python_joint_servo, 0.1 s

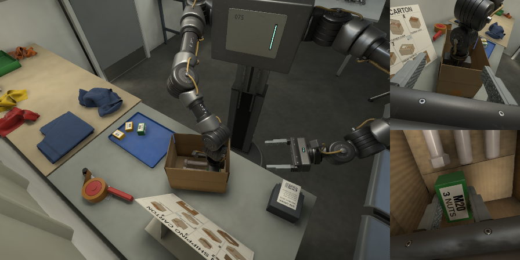R joints 76 -9 -123 58 -57 4 54, 523 -2 69, -1 0 -100, -95 -31 1, 39. L joints 84 61 -123 109 12 24 -114, 502 192 321, 25 -93 -26, -97 -26 0, 90. Torso joints 902. Base. Camera 945 132 941, -56 -29 -78, -41 91 -4
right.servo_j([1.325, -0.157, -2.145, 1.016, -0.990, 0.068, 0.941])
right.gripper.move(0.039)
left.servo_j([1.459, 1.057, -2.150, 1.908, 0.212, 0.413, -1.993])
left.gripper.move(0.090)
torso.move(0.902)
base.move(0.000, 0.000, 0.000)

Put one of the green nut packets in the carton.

right.servo_j([1.268, -0.181, -2.177, 0.925, -0.951, 0.070, 0.901])
right.gripper.move(0.029)
left.servo_j([1.458, 1.056, -2.150, 1.908, 0.213, 0.412, -1.994])
